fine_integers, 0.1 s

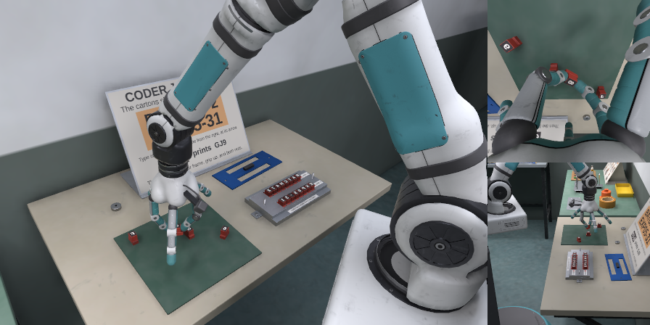R 527 -36 55, 0 0 -100, 98 20 0, 85, tips 0 -16 147, 112 -36 129, 11 14 148, -69 95 129, -112 -36 129. Camera 174 427 604, 33 -77 -55, -90 -43 6
52680,-3618,5521,19806,24363,64,8455,0,-1603,14666,11171,-3623,12943,1063,1376,14819,-6872,9521,12946,-11172,-3622,12943

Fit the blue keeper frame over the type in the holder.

52603,-3665,5382,19937,24204,260,8306,0,-1480,14605,11194,-3627,12924,939,1257,14702,-6883,9540,12927,-11195,-3627,12924
